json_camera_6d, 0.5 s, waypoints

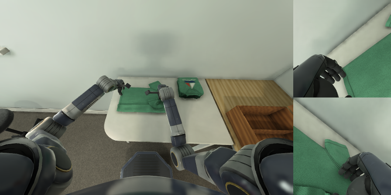R 98 -22 748, 1 47 89, 5 -88 46, 40, tips 15 20 124, 21 74 125, 4 75 125, -13 75 122, -28 77 110. L -182 -49 723, 0 54 84, -6 84 -54, 40, tips 14 -20 124, 21 -74 126, 4 -74 125, -12 -75 122, -28 -77 109. Base. Head 0 54. Camera 1419, 0 -59 -81
{"right": {"position": [0.098, -0.022, 0.748], "rotation": [-0.998, -0.044, 0.034, 0.055, -0.884, 0.464], "gripper": 0.040, "thumb": [0.015, 0.020, 0.124], "index": [0.021, 0.074, 0.125], "middle": [0.004, 0.075, 0.125], "ring": [-0.013, 0.075, 0.122], "little": [-0.028, 0.077, 0.110]}, "left": {"position": [-0.182, -0.049, 0.723], "rotation": [0.998, 0.051, -0.031, -0.060, 0.840, -0.539], "gripper": 0.040, "thumb": [0.014, -0.020, 0.124], "index": [0.021, -0.074, 0.126], "middle": [0.004, -0.074, 0.125], "ring": [-0.012, -0.075, 0.122], "little": [-0.028, -0.077, 0.109]}, "base": [0.000, 0.000, 0.000], "head": [0.000, 0.943]}

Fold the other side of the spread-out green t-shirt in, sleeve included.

{"right": {"position": [0.096, -0.036, 0.757], "rotation": [-0.998, -0.044, 0.034, 0.055, -0.884, 0.463], "gripper": 0.040, "thumb": [0.015, 0.019, 0.124], "index": [0.021, 0.075, 0.125], "middle": [0.004, 0.075, 0.125], "ring": [-0.013, 0.075, 0.122], "little": [-0.028, 0.077, 0.110]}, "left": {"position": [-0.182, -0.049, 0.723], "rotation": [0.998, 0.051, -0.031, -0.060, 0.840, -0.539], "gripper": 0.040, "thumb": [0.015, -0.019, 0.124], "index": [0.021, -0.074, 0.126], "middle": [0.004, -0.074, 0.125], "ring": [-0.012, -0.075, 0.122], "little": [-0.028, -0.077, 0.109]}, "base": [0.000, 0.000, 0.000], "head": [-0.002, 0.943]}
